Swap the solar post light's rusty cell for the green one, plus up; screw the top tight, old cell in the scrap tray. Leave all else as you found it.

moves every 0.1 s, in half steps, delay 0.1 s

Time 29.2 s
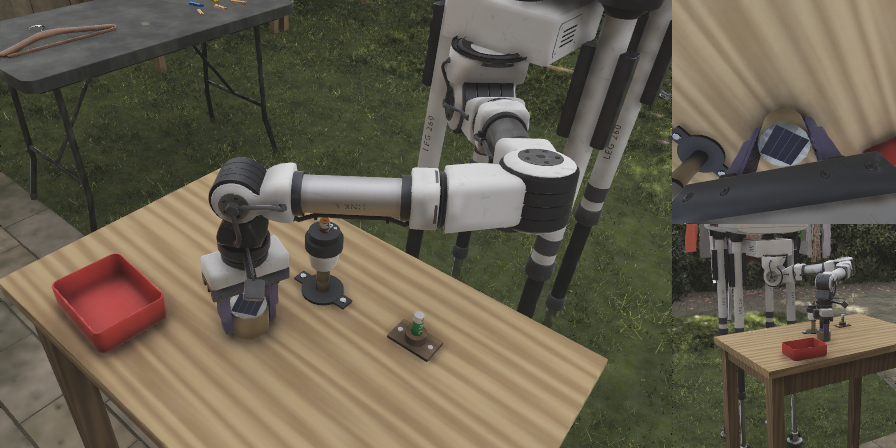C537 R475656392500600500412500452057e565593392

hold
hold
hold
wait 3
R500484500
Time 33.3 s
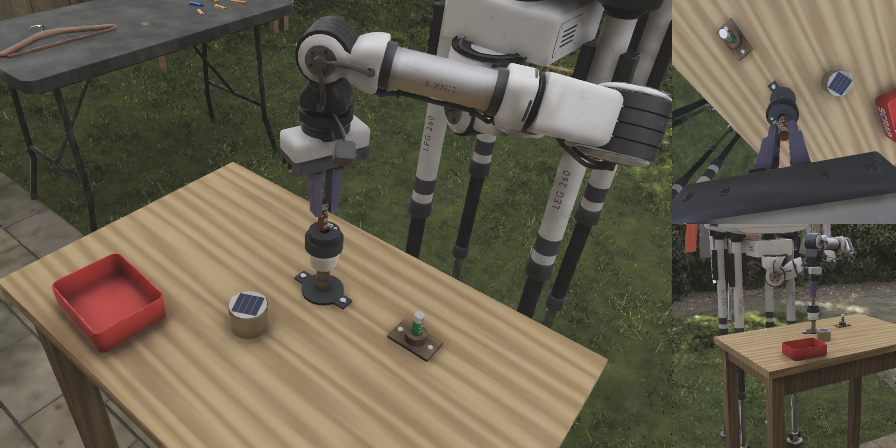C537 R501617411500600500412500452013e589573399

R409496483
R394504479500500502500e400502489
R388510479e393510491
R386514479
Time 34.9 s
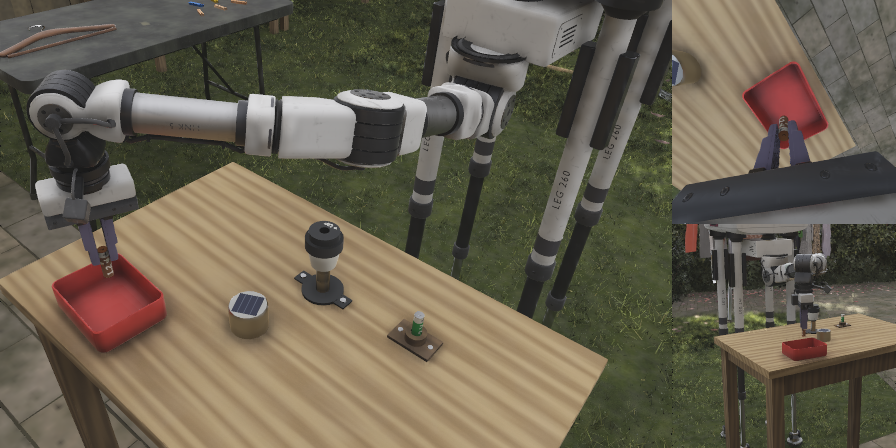C537 R425634397500600500412500452013e513585413

hold
hold
hold
R500508498
R500522498
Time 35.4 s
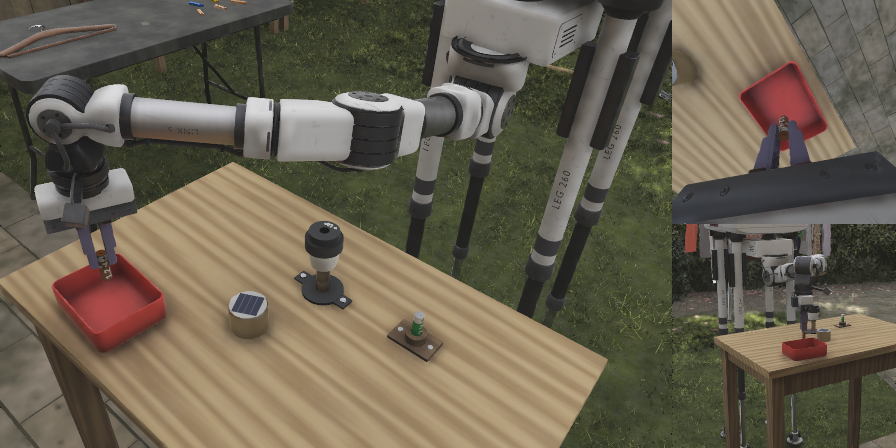C537 R424635397500600500412500452013e513586413

R501540496
R500552498
R500554498
R500544500
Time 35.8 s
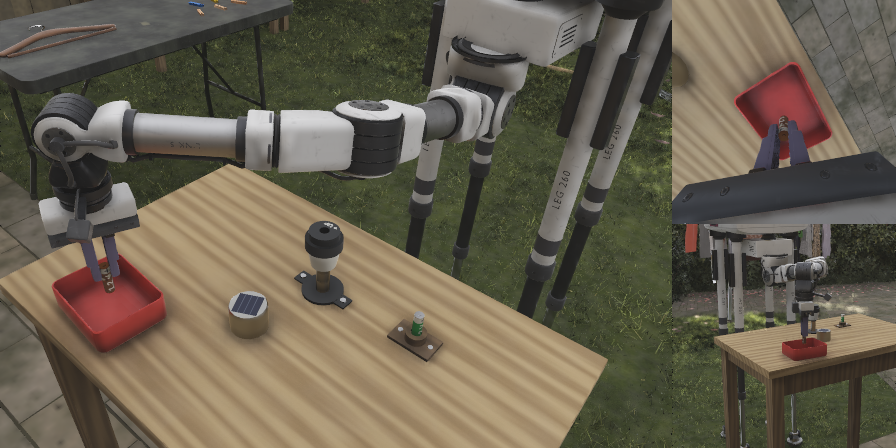C537 R425643397500600500412500452013e514590411

R500530500
R500518500
R500508500
hold
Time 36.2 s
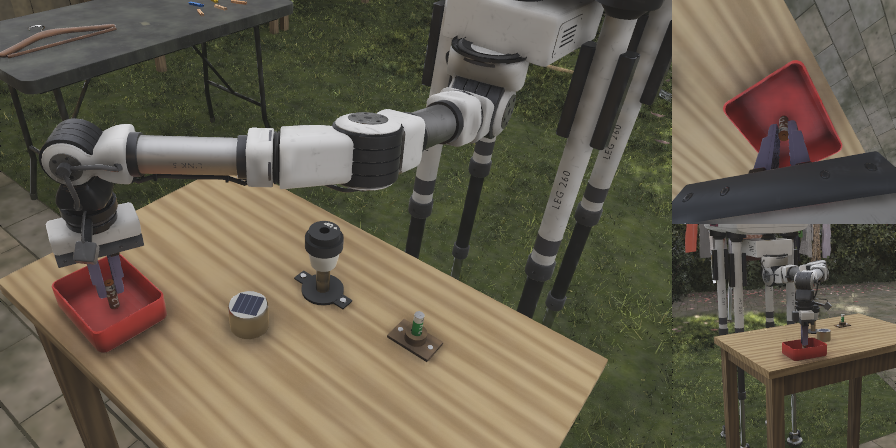C537 R425649397500600500412500452013e514592411

R500500500
hold
R500500500500500500511
hold
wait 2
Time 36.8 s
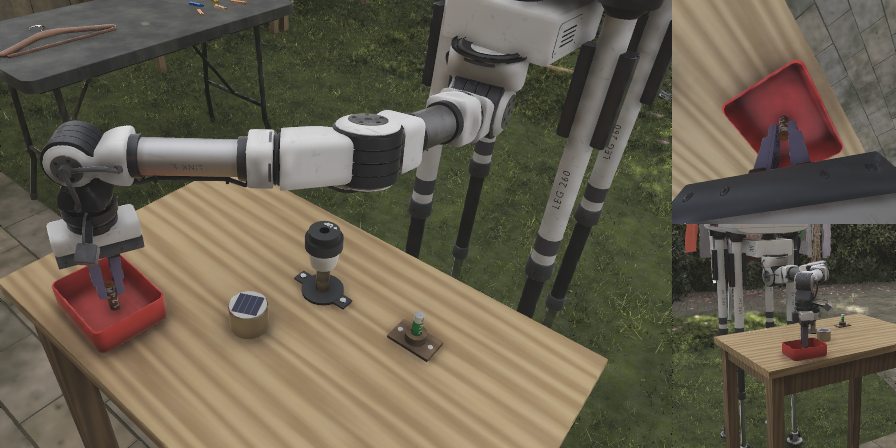C537 R425649397500600500412500452015e514592411

hold
hold
hold
hold
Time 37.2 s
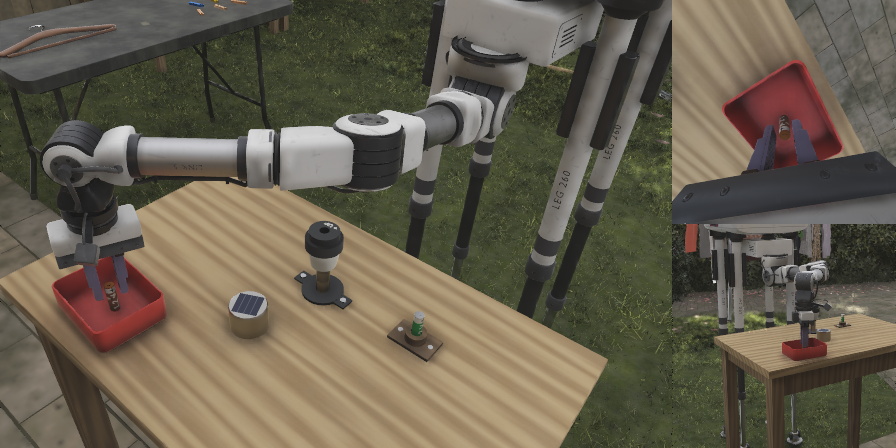C537 R425649397500600500412500452024e514592411

hold
R500484500
R500464500
R506432500
R516412500500500500503
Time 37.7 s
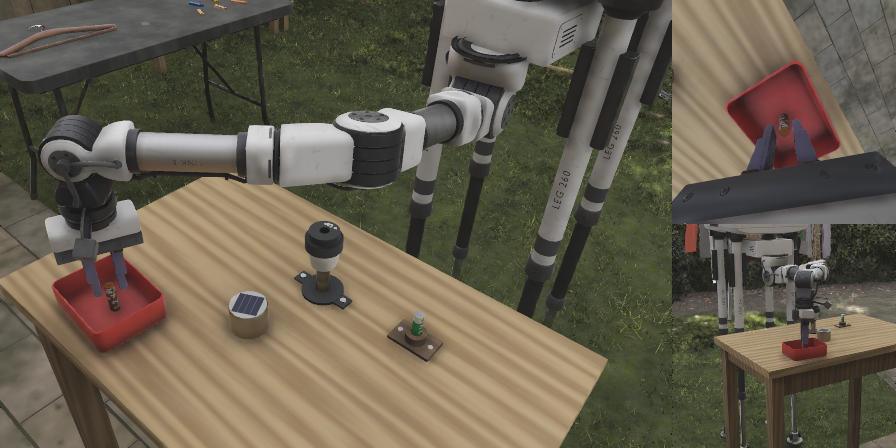C537 R425646397500600500412500452024e514591411

R538406497
R561416495500500498505
R585436491
R600454491500500498507
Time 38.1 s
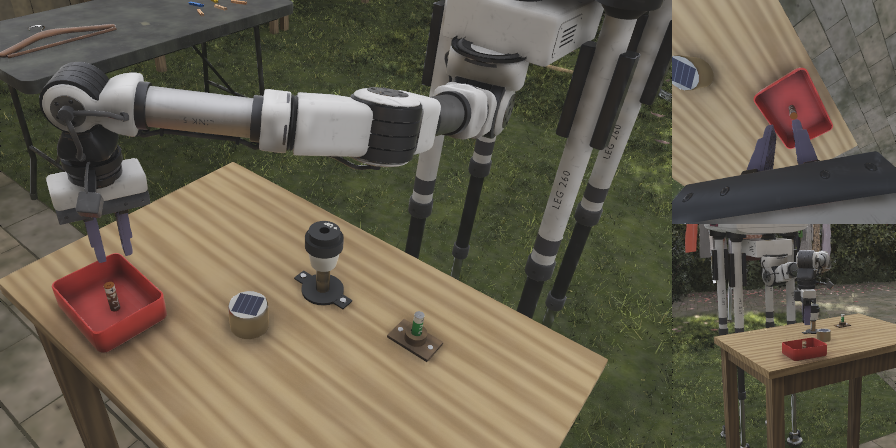C537 R432628396500600500412500452024e520581409

R610472489
R612484490e613488461
R614494490e616498466
R615502488500500498503
